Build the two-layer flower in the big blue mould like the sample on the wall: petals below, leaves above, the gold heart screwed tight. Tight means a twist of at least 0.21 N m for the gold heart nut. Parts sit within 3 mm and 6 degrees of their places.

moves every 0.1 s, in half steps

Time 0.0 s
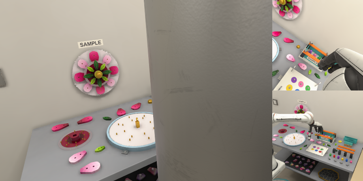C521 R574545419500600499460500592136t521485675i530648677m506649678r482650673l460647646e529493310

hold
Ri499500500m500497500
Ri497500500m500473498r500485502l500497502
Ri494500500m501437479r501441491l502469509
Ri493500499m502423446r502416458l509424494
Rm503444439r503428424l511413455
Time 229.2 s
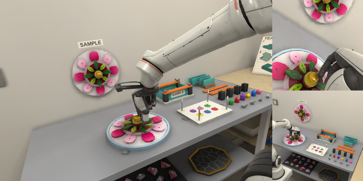C521 R493594408500600499477501597018t525540654i524596657m509562606r486558594l470556584e567493302

R453498531i500498500
R438498497
R460498464t505505500i500501500
R497500449t505508499
R540500467t502503500
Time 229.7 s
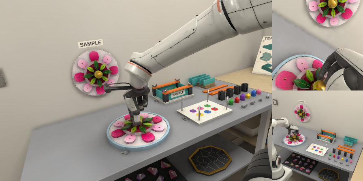C521 R485594405501600499477501597018t524539655i524595656m509562606r486558594l470556584e565493305

R558498502t500501500
R542502535t499499500i500493498
R506500551i500492498
R463500533i500498500
R444500497
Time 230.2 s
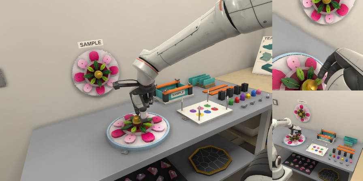C521 R489594412501600498477502597023t520534655i524594656m509562605r486558594l470556584e563493307

R460498464t505506499
R497500449t505509498
R540500467t502503499
R559498500t500500501
R543502534t499499501
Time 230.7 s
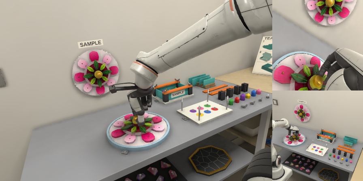C521 R490593406501600500477500597020t525540654i523600658m509562606r486558594l470556584e568493302

R506500551i501493497
R463500533i500498499
R444500497
R460498464t505505499i500500501
R497498449t506509497
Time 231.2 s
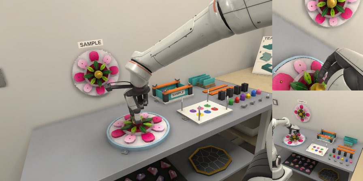C521 R484594408501600499477501597020t523537655i524594656m509562605r486558594l470556584e563493307

R540498467t502503499
R559498500t500501500
R543504534t499499501i500494498
R507504550t499499500i500492497
R463498533i500498499
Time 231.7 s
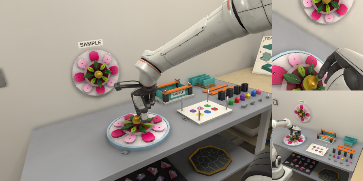C521 R491594411501600499477501597018t524539655i524594657m509562606r486558594l470556584e565493305

R442498498
R460498464i500501500
R496498450t507508498
R540500467t502503499
R557498497t500501500
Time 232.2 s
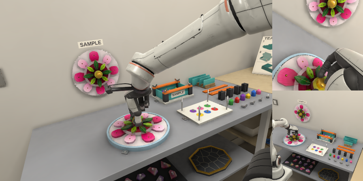C521 R486593404501600500477500597020t525540654i524600658m509562606r486558594l470556584e567493303

R532504515t499499501i500494499
R489508518i500492499
R478504514
Ri500497499
Ri500500499
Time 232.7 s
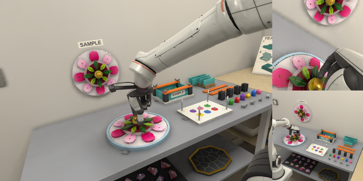C521 R487594408501600499477501597018t524539655i524593657m509562605r486558594l470556584e565493305

Ri500501500
R503500503
R515498519
R520496531
R488496519
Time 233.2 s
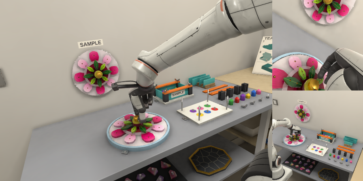C521 R490594411501600499477501597021t524535656i524594656m509562606r486558594l470556584e564493306

R452498495t500504499
R461498465t503507498
R494496449t505509497
R539498465
R558498502t501500500
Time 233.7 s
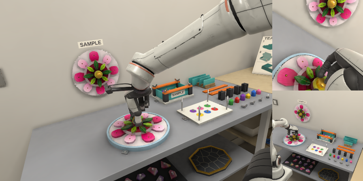C521 R486593405501600501477500597019t525540654i524600658m509562606r486558594l470556584e567493303

R543504534t499499501i500494498
R507504550i500493498
R463500533i500498499
R444500497
R460498464t506505499i500501500
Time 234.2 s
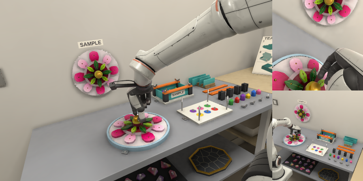C521 R486594411501600498477502597024t518532656i524594656m509562605r486558594l470556584e562493308

R494498449t508508498
R539498465t503503499
R559498500t500501500
R545504535t499499500i500494498
R506504551i500493499
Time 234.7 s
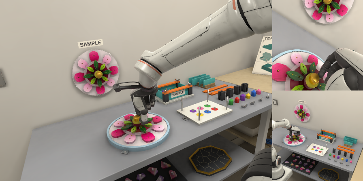C521 R492594408501600499477501597018t525540654i524596656m509562606r486558594l470556584e567493303

R463500533i500498500
R444498497
R460498464t505505500
R493498450t507508499
R539500465t502503499
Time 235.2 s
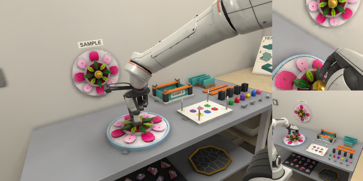C521 R484594405501600499477501597018t524539655i524594656m509562605r486558594l470556584e565493306

R559498500t500501500
R545504535t499499500
R507504550i501493498
R463498533i500498499
R445498501
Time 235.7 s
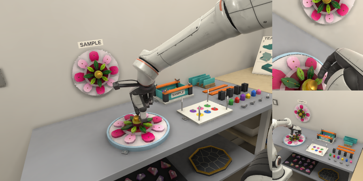C521 R489594412501600498477502597022t519534655i524594656m509562606r486558594l470556584e563493307

R473500481t505505499i500501500
R510502481t507509498
R522502486t504507498
Rt502503499
Rt500499500
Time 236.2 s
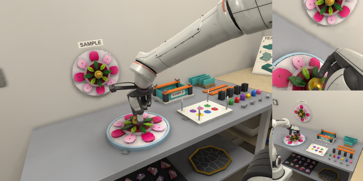C521 R488594408501600499477501597016t526541654i524595656m509562606r486558594l470556584e565493305

Rt498498501
Rt498500501i500498500
Rt499504500i500496500
Rt500505500i500496500
Ri500495500
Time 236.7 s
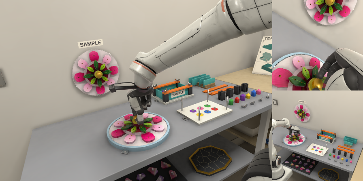C521 R487594408501600499477501597013t524542655i524591656m509562605r486558594l470556584e565493305

Rt500498500i500495500
Rt500502499i500496499m500500499
Rt501512495i502488494m500500496r500500497l500500497
Rt503522490i504481489m500499495r500500496
R503500500500504500500t503523489i505479488m500500495r500500496l501501496
R501498499500526500500t503524490i505477489m500500495r500500496l501501496
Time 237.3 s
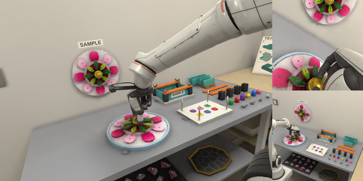C521 R488594408501600499481501598010t525544653i528589656m509561600r486557590l470556580e565493306

R501496499500550500500i503478489m500500496r500500496
R499498499500564500500m500500496r500501496l501501497
R499498499500578500500t504523489i499478488m500500496r500501496l500501497
R500498500500590500500
R500498500500596497500t507523489m500500496r499501496l500501497
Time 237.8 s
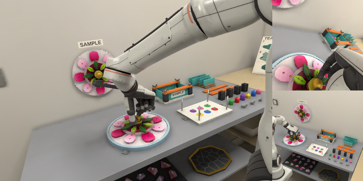C521 R488594408500600500550500587009t520545654i525588656m509562594r486558584l470558576e554493315

R500498497500590497500
R499498499499558499500m500501497r500501497l500501497
Rt510523489m500502498r500502498
hold
hold
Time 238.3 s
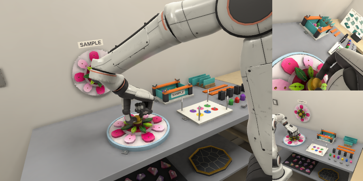C521 R488594407500600500576500565009t518546654i525588656m509563590r486560580l469559573e544495323

R496498504499542499500t512523489i504479489m500501499r499501499
R494498503500576500500
R494500505500554500500t509522489
R494498511499520499500
hold
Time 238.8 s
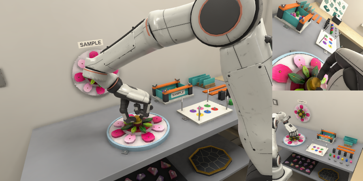C521 R488594406500600499595500533007t516547653i525587655m509564589r485561580l469559572e536498329

hold
Rt508515493i503484492
R495496510t503505498i501494498
Rt500499500i500501500
R497492508t501498500
R498480507t502498500i500501500
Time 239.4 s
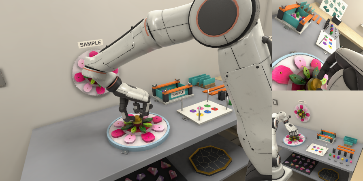C521 R487593407501600500595500533010t515545654i525589656m509564589r485561580l469559572e535499330

R504462499t501498500i500501499
R518434487t501494500i499505500m500499503r500499502l500499502
R534414475t503488502i498511500m500499508r500498506
R556414461t501485509i497515510m500499508r500498505l501497507
R577424448t500485516i497517520m500500509r500498509l501499504
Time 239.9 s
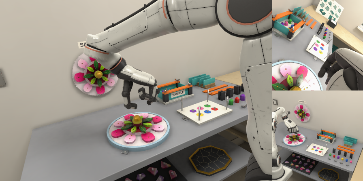C521 R496574401500600500594500533030t518532659i522603662m509563597r485558585l469557577e544495323

R586444440t503488518i499509517m500499508l501498508
R584464441m500499507r500499507
R566480454t504497506i500502503r500500503l501499505
R544490468i499503501m500500502r500500502
R524498484t500498501r500500501
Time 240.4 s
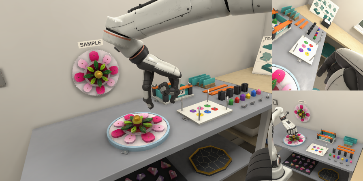C521 R513566389500600500594500533043t522522675i521612676m509562605r486557593l470555584e563493308

Rt500500499
Rt500499500
hold
hold
hold
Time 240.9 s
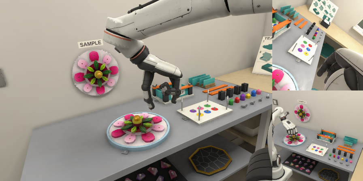C521 R514566389501600499594500533045t521521675i521612676m509562605r486557593l470555584e563493308

hold
hold
hold
hold
hold
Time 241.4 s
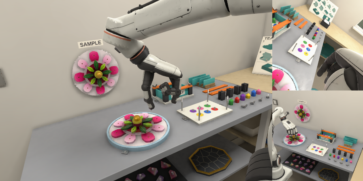C521 R514566389501600499595499533045t521521675i521612676m509562605r486557593l470555584e563493308

done
